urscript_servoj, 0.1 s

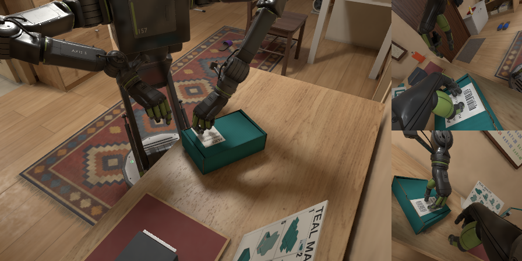R joints 104 49 -126 136 16 -49 91, 435 -93 160, 23 14 -96, 82 50 27, 16, tips 15 25 125, 15 69 126, 7 43 74, -10 40 66, -22 39 59. L joints 108 26 -136 100 -40 19 127, 460 44 97, 0 0 -100, -13 99 0, 19, tips 15 -30 124, 24 -64 126, 6 -65 125, -10 -40 66, -21 -39 60. Torso joints 406. Base. Camera 1145 -261 752, -69 27 -67, 39 92 -3
servoj([1.8144, 0.8613, -2.1984, 2.3700, 0.2771, -0.8504, 1.5880]) # right
rq_move(212) # right
set_thumb([0.015, 0.025, 0.125]) # right
set_index([0.015, 0.069, 0.126]) # right
set_middle([0.007, 0.043, 0.074]) # right
set_ring([-0.010, 0.040, 0.066]) # right
set_little([-0.022, 0.039, 0.059]) # right
servoj([1.8881, 0.4499, -2.3814, 1.7464, -0.6898, 0.3242, 2.2220]) # left
rq_move(204) # left
set_thumb([0.015, -0.030, 0.124]) # left
set_index([0.024, -0.064, 0.126]) # left
set_middle([0.006, -0.065, 0.125]) # left
set_ring([-0.010, -0.040, 0.066]) # left
set_little([-0.021, -0.039, 0.060]) # left
set_torso([0.406])
set_base([0.000, 0.000, 0.0000])

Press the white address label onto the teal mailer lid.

rq_move(213) # right
set_index([0.014, 0.069, 0.125]) # right
set_middle([0.007, 0.044, 0.073]) # right
set_little([-0.021, 0.039, 0.059]) # right
servoj([1.8492, 0.4467, -2.3636, 1.7002, -0.6869, 0.3407, 2.1971]) # left
rq_move(247) # left
set_thumb([0.016, -0.046, 0.119]) # left
set_index([0.023, -0.055, 0.123]) # left
set_middle([0.006, -0.057, 0.122]) # left
set_ring([-0.010, -0.040, 0.064]) # left
set_little([-0.021, -0.039, 0.058]) # left
set_base([0.000, 0.000, -0.0003])
